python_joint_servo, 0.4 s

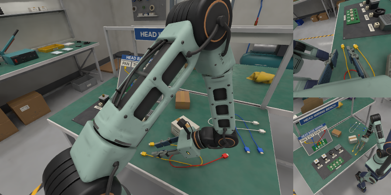R joints 20 48 -13 119 48 70 5, 330 10 872, -17 79 -59, 98 21 0, 36. Torso joints 370. Base. Camera -6 -178 1408, 69 46 -56, 51 -86 -8
arm.servo_j([0.341, 0.831, -0.235, 2.076, 0.845, 1.230, 0.083])
arm.gripper.move(0.036)
torso.move(0.370)
base.move(0.000, 0.000, 0.000)

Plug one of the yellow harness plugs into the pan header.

arm.servo_j([0.286, 0.895, -0.173, 2.140, 0.961, 1.117, 0.014])
